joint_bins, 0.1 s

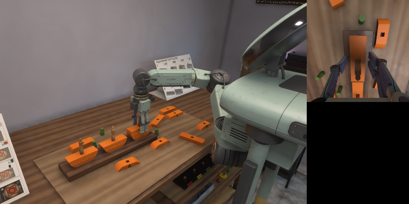R joints 54 113 -80 111 -65 91 151, 659 44 99, 0 0 -100, -100 3 0, 57. Torso joints 589. Base. Camera -35 686 654, 63 -66 -41, -71 -71 6

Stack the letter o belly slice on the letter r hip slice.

128 128 128 128 128 128 128 127 128 128 128 128
